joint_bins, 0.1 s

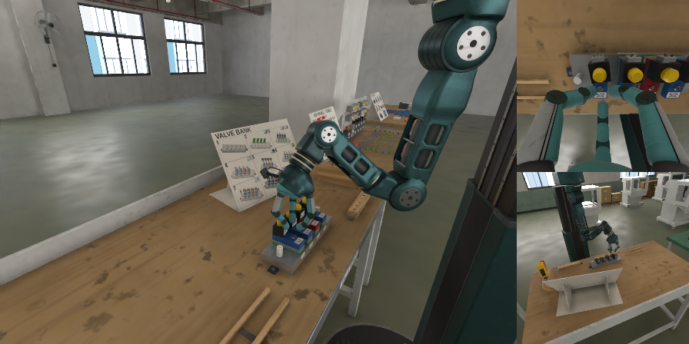R joints -19 1 131 17 -95 160, 373 132 109, -1 0 -100, -70 -71 1, 22, tips 0 -20 152, 16 9 152, -17 10 152. Torso joints 750. Base. Camera 259 717 493, 31 -87 -38, -94 -34 1

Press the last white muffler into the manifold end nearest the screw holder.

128 128 128 128 129 128 25 128 129 128 127 127 128 129 127 128 128 128 128 128
